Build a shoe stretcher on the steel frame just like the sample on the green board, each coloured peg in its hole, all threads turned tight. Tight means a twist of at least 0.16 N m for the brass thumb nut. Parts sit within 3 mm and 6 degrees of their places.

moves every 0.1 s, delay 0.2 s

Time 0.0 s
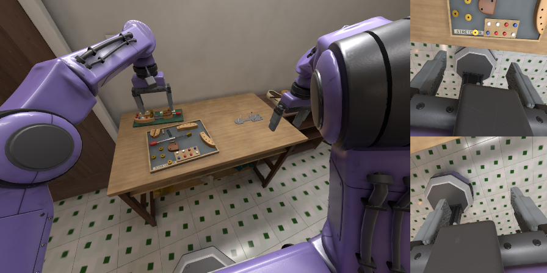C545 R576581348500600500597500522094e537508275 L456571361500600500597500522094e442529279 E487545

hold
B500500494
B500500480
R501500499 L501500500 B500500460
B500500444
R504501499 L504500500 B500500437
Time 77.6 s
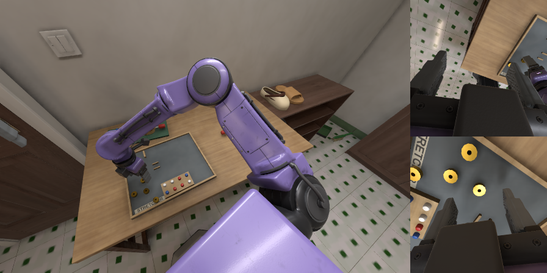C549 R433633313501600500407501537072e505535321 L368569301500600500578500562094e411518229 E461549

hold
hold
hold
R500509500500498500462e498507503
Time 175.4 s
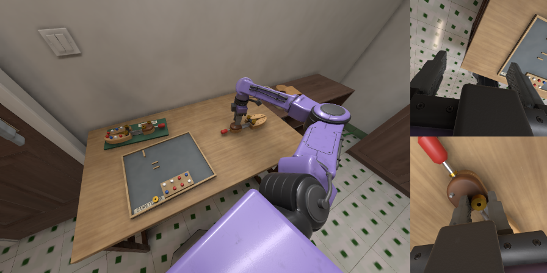C549 R547632397500600500473500596028e593567327 L368568301500600500578500562094e411518229 E461549

R500499500500426500500
R500499500500438500500
R500499500500460500500
R500500500
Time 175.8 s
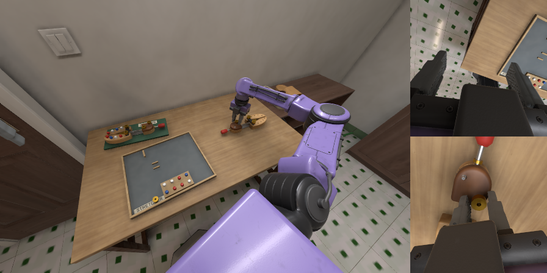C549 R547632397500600500411500546028e593567327 L368568301500600500578500562094e411518229 E461549

hold
hold
hold
R500500500500500500471
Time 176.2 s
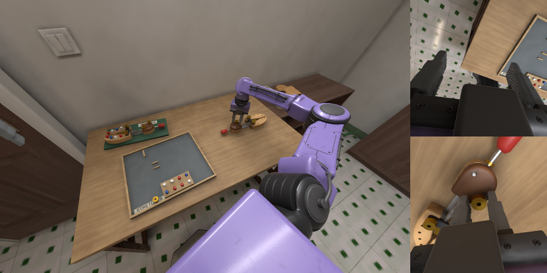C549 R547632397500600500405500531028e593567327 L368568301500600500578500562094e411518229 E461549

hold
hold
hold
R500500500500504500500
R500500500500523500500
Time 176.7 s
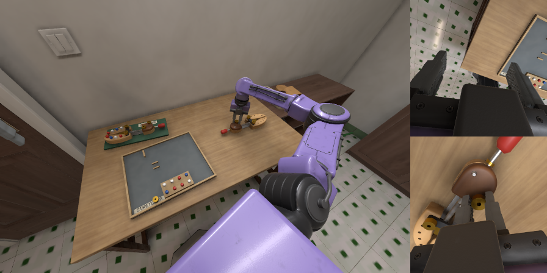C549 R547632397500600500405500531022e593567327 L368568301500600500578500562094e411518229 E461549

R500500500501545500500
R500501500501562500500
R500501500501569500500
R500501500500570501500
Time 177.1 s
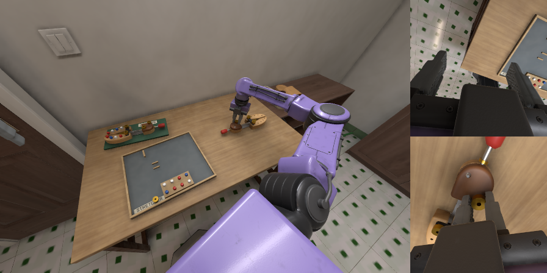C549 R547632397500600500424500564022e593567327 L368568301500600500578500562094e411518229 E461549

R500502500500571501500
R500502500500571501500
R500502500500572500500
R500502500500572500500
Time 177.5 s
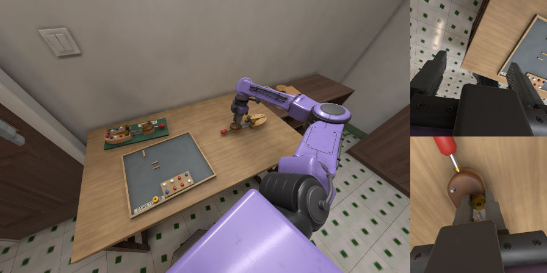C549 R547632397500600500493500600022e593567327 L368568301500600500578500562094e411518229 E461549

R500502500500571500500
R500502500500571500500
R500502500500571500500
R500502500500572500500
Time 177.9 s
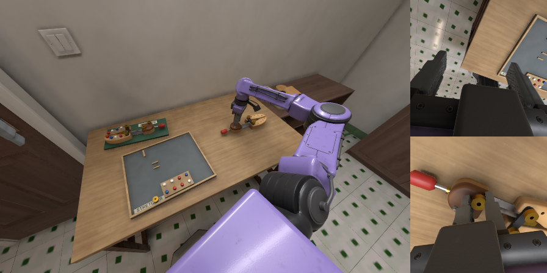C549 R547632397500600500567500574022e593567328 L368568301500600500578500562094e411518229 E461549

R500502500500572500500
R500502500500571500500
R500502500500570500500
R500502500500565500500
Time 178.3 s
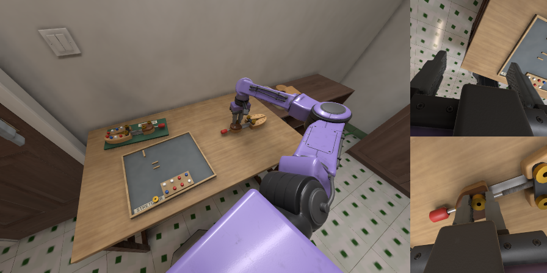C549 R547632397500600500600500503022e593566328 L368568301500600500578500562094e411518229 E461549

R500502500500559500500e501503501
R500502500500548500500
R500502500500536500500
R500502500500522500500
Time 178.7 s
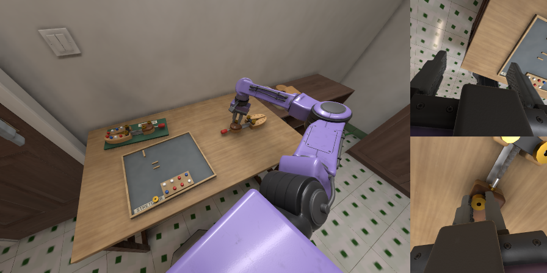C549 R547632397500600500579500439022e593566328 L368568301500600500578500562094e411518229 E461549

R500502500500511500500
hold
hold
hold
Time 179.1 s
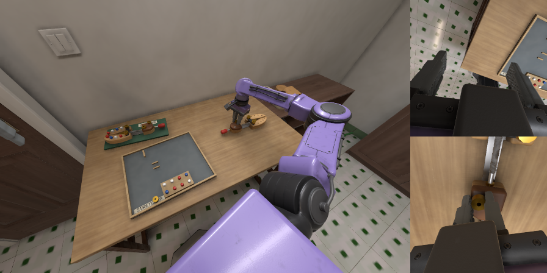C549 R547633397500600500565500424021e593566328 L368568301500600500578500562094e411518229 E461549

R501502500500503500500
R501502500500508500500
R501502500500511500500
R500502500500512500500
R500502500500509500500
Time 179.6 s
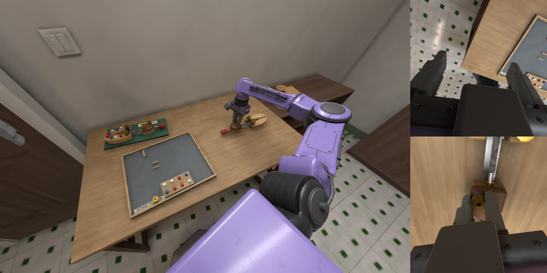C549 R547633397500600500561500421021e593566327 L368568301500600500578500562094e411518229 E461549

hold
hold
hold
R500502500500506500500
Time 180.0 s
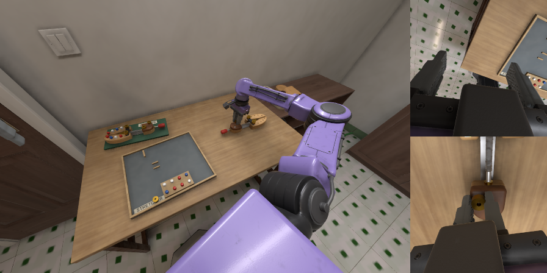C549 R547633397500600500554500416020e593566328 L368568301500600500578500562094e411518229 E461549

R501502500500512500500
R501502500500517500500
R501502500500518500500
R500502500500513500500
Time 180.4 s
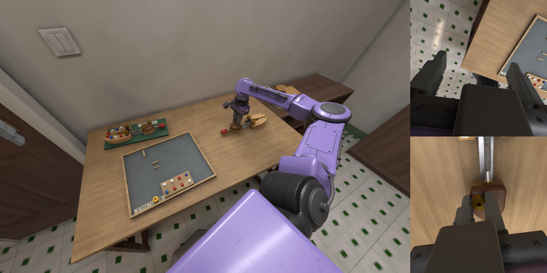C549 R547633397500600500547500412020e593566327 L368568301500600500578500562094e411518229 E461549

hold
hold
hold
R500500500500500500500
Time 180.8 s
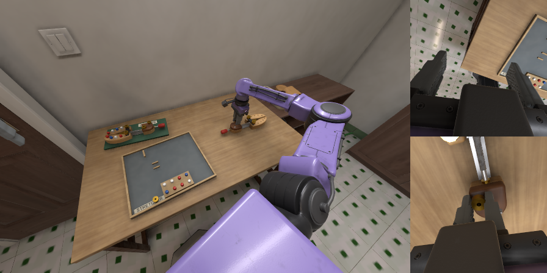C549 R547633397500600500535500406020e593566328 L368568301500600500578500562094e411518229 E461549

hold
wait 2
R500500500500500500510
R500500500500500500508
hold
